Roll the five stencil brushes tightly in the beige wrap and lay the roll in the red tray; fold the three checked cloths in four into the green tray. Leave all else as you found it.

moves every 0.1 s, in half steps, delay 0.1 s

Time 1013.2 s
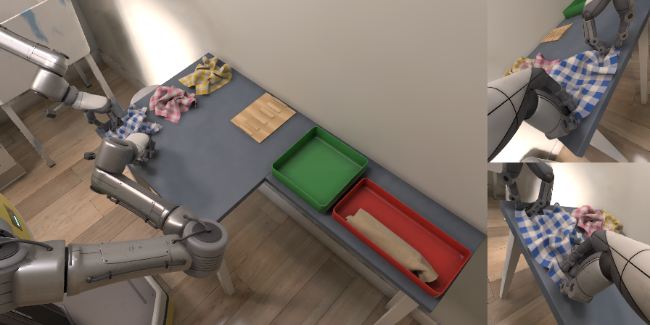C556 R404740417493600506520495598013t517538632i525566635m507568634r489567632e465700325 L371740450506600493401505484003t518457631i524438633m506438633r489439631e276643476

R501506496t500507498i499494498 L499504497t499496500i500502500
Rt500507498i500496499 L499504497t499496499i500503500m500500501
R499506497t499505499 L499506497t499495498i500504499m500501500r500501500
R499506497t499503500i500498500m500500501r500499500 Lt499497499m500501501r500502500
Rt499503499i500497499m500499501 Lt499498500i499503500
R501508498t499502499r500498500 Lt499499500i499502500
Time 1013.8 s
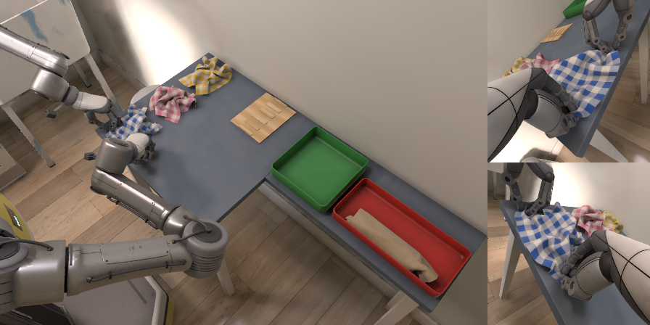C556 R404740417494600506520495598003t518545631i524561634m506565633r489563632e465700325 L372740450506600493401505484001t518456632i524439635m506439633r489441631e276643476

Rt499502499i500497499m500499501 Lt499498500m500501501
Rt499504499i499497499m500499501 Lt499497500i500503499r500501500
Rt499504499 Lt500496499i500504499
Rt499504499 Lt500494498i500506498m500502500r500501500
R500506496t499504499i500496499r500499500 L498506499t500493498m500503500r500502500
Rt499504499 Lt500493498
Rt499504499m500499501 Lt500493498i499506498
Rt500505499 Lt500492497i499507498
Rt500505499i499495499r500499500 Lt500492497
R501508498t500505499 Lt500492497
Rt500505498m500498500r500499500 Lt500492497
Rt500506498i499494498r500499500 Lt500492497
R501506498t500506498r500499500 Lt500492497
Rt500506498 Lt500492497
Rt500506498 Lt500492497
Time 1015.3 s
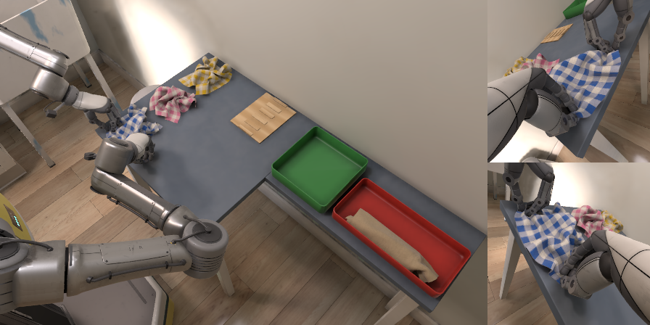C556 R404740417493600506520495598000t518545632i524560635m506563633r489558632e465700325 L372740451506600493401505484000t518456632i525439635m506440634r489443631e276643476

Rt500507498 Lt500492497
Rt500507498 Lt500492497
Rt500507497 Lt500492497
Rt500507497i499493498r500499500 Lt500492497
Rt500509497i499492498m500498500 Lt500489496i498508497m500504499
R501504496t501516493i498488496m500496499 L497504497t501482492i498512495m500506498
R501502496t501518492i498488495m500495499 L497500497t502481492
R501496496500500500500t501518492i498487495 L499494497t502481492
R501488496t501518492r500499500 L501488498t502481492i498512495
R502480494t501519492m500497499 L501480496t502481492m499507497r500501500
R505474493t502519492i498486495 L502478494t502480492i498513495
